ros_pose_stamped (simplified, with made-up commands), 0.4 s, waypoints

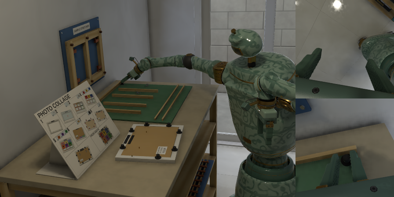R 441 -898 38, 58 -57 -57, -69 -72 1, 21. L 402 362 131, 1 0 -100, -42 -91 0, 86. Base. Camera 1357 1347 791, -41 -84 -35, -89 45 -6
right_pose: {position: {x: 0.4415, y: -0.8981, z: 0.0385}, orientation: {x: 0.823, y: -0.330, z: 0.426, w: 0.178}}
right_gripper: {position: 0.0210}
left_pose: {position: {x: 0.4016, y: 0.3623, z: 0.1309}, orientation: {x: -0.977, y: 0.215, z: -0.004, w: 0.001}}
left_gripper: {position: 0.0860}
base: {forward: 0.0000, left: 0.0000, turn_left: 0.000}

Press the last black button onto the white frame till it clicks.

right_pose: {position: {x: 0.4423, y: -0.9000, z: 0.0270}, orientation: {x: 0.823, y: -0.330, z: 0.427, w: 0.179}}
left_pose: {position: {x: 0.4012, y: 0.3623, z: 0.1311}, orientation: {x: -0.977, y: 0.215, z: -0.004, w: 0.001}}
base: {forward: -0.0001, left: 0.0001, turn_left: 0.000}
